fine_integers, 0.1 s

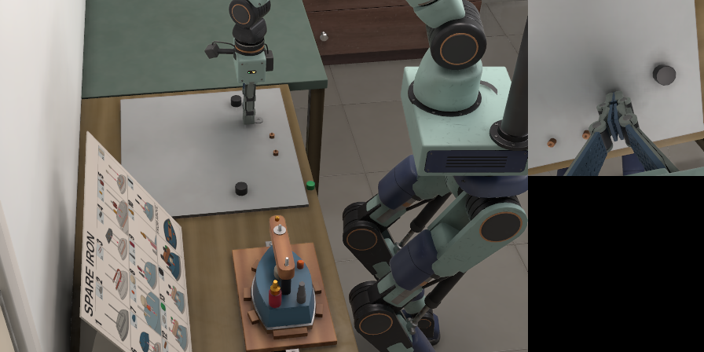R 435 -115 806, 1 0 -100, 12 -99 0, 0. Base. Camera 420 1418 1988, -1 -75 -66, -100 1 1
43545,-11507,80647,-31346,-1967,-235,0,0,0,0

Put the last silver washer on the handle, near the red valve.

40796,-11806,80247,-31331,-1975,-13,21,-8,-1,0
